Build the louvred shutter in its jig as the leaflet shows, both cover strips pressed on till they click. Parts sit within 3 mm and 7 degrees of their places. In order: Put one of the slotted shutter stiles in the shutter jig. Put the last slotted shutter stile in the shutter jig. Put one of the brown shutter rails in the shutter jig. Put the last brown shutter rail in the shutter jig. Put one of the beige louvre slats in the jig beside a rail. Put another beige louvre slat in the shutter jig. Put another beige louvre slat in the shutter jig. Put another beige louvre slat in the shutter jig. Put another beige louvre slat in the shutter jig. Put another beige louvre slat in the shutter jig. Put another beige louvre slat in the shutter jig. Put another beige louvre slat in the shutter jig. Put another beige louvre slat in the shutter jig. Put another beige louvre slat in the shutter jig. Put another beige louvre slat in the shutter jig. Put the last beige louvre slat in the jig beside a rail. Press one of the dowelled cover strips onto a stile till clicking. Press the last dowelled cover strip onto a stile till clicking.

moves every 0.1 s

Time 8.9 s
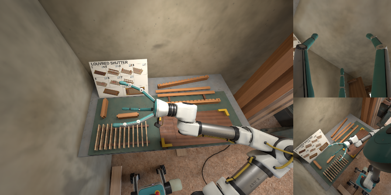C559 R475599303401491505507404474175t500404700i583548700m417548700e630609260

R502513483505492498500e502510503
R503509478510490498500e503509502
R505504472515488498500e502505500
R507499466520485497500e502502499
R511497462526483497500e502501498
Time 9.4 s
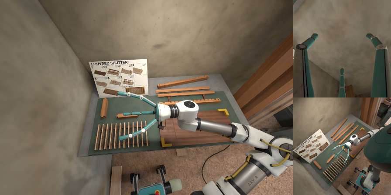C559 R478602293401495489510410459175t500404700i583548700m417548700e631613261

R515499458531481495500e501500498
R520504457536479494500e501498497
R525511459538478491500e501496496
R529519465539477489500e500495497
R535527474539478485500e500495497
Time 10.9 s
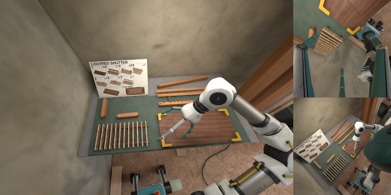C559 R535637289458589482523491403175t500404700i583548700m417548700e633606254

R555504527511504477500e500498498
R552501523509505479500e500499499
R548498520508505481500e500499499
R544495517507505483500e500498498
R539494513506505484500e501499498
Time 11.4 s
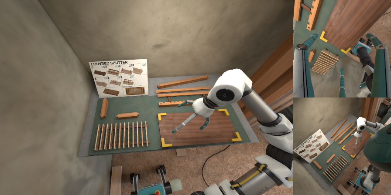C559 R558638299483598495515497401175t500404700i583548700m417548700e633605253

R535494511505505486500
R530494508503505488500
R525493506502505490500
R519494504502504493500
R513495502502503495500
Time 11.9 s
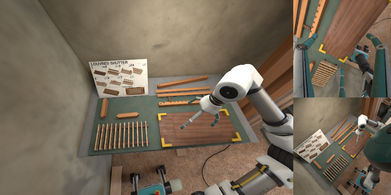C559 R570636303498600499508499400175t500404700i583548700m417548700e633604252

R508497500
R504498499500501498500
hold
R499499499500500499500
hold
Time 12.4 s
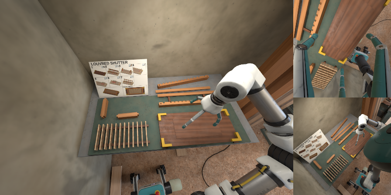C559 R572636303500600500507500400175t500404700i583548700m417548700e633604252

hold
R499498499
R499499499
hold
R499500499e502500500
Re503496498
Re503492495
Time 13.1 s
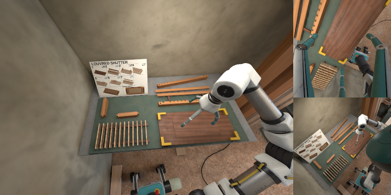C559 R571639306500600500507500400175t500404700i583548700m417548700e632606255

R499500498e504489494
Re504486493
Re504483492
Re504482492
Re504481492
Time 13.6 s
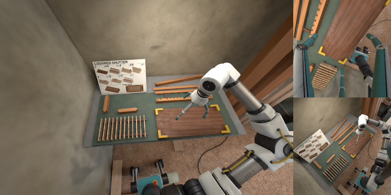C559 R568651321500600500507500400175t500404700i583548700m417548700e630610266

Re504480492
R499498498e504480492
Re503481492
Re503483493
Re502485494
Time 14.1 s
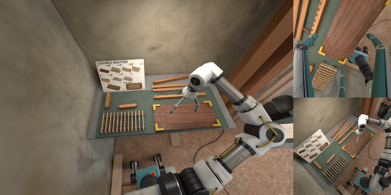C559 R565664336500600500507500400175t500404700i583548700m417548700e628614278

R499498499e502487495
R499497498e502490496
Re502494497
hold
hold
